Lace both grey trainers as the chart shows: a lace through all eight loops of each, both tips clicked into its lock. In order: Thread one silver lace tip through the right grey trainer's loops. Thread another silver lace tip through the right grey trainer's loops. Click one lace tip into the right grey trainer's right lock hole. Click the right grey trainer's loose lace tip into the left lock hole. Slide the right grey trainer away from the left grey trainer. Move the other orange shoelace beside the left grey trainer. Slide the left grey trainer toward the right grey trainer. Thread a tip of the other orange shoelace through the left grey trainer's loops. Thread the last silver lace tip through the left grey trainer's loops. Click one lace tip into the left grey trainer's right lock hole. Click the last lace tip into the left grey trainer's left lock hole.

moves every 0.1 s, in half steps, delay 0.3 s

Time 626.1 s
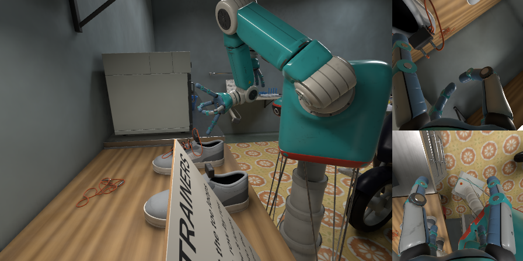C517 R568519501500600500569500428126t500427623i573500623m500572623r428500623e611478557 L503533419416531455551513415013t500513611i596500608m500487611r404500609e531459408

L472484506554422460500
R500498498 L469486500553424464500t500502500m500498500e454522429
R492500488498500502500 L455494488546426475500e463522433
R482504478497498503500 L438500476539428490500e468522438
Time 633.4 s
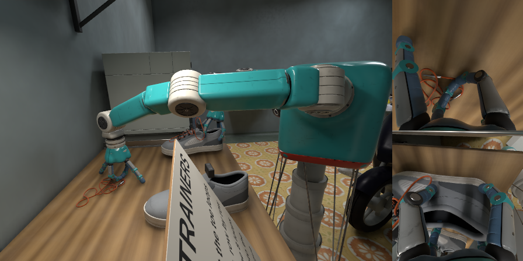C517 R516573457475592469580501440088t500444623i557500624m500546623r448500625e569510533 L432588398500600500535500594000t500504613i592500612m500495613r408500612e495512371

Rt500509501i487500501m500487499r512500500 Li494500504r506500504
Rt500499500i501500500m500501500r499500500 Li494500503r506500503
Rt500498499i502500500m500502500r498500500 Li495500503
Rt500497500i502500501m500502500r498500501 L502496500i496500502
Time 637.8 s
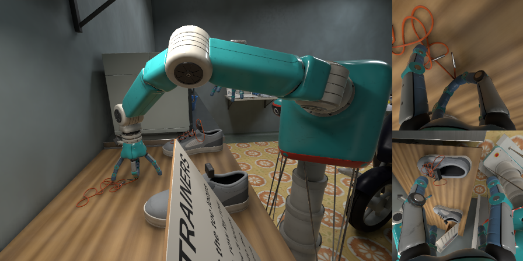C517 R532526461474591468580502440126t500427623i573500623m500573623r427500623e581483541 L448581391500600500474500597000t500504613i576500622m500495613r424500622e498492352

L495468427500424500500e519494451
L495470429500430500500e519492457
L492474431500438500500
L490478430500446500500
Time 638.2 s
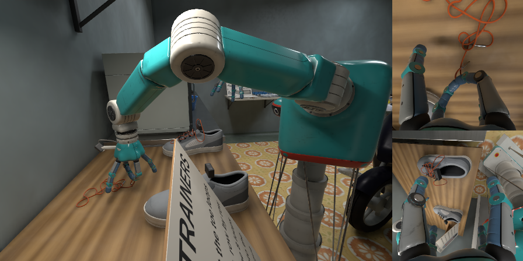C517 R532526461474591468580502440126t500427623i573500623m500573623r427500623e581483541 L449575375500600500419500559000t500504613i576500622m500496613r424500622e503488337

L491482428498450500500e516510463
L492486433500454500500t500482481e515510466
L493502447500466502500
L496516471500480502500
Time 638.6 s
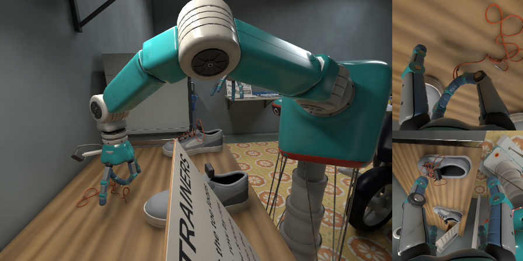C517 R532526461474591468580502440126t500427623i573500623m500573623r427500623e581483541 L447570360500600500402500518000t500503612i576500622m500496612r424500622e507488330

L498528491500490500500t500495495i505500497m500508494r495500497
L499536506i508500495r492500496
L498538518i509500495m500508493r490500495
L498536526t500493493i498500501m500510491r502500501
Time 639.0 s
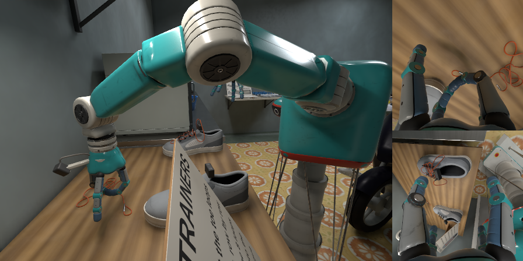C517 R532526461474591468580502440126t500427623i573500623m500573623r427500623e581483541 L446572351500600500400500497000t500503612i576500622m500496612r424500622e508489327

L498532530t500494494i494500503m500508493r506500503
L498528526t500495495i494500503m500507494r506500503
L500520520t500498497i494500503m500502497r506500503
L499512514t500499498r504500502
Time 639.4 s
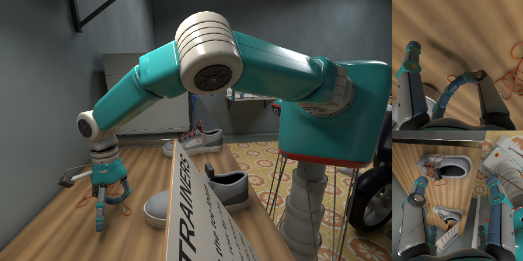C517 R532526461474591468580502440126t500427623i573500623m500573623r427500623e581483541 L445581355500600500400500495000t500504612i581500619m500496611r418500619e504494331

Lt500502499i503500499m500498499r497500499
Lt500508499i512500494m500492500r488500493
L502498498t500511500i516500491m500488501r481500488
Li511500493
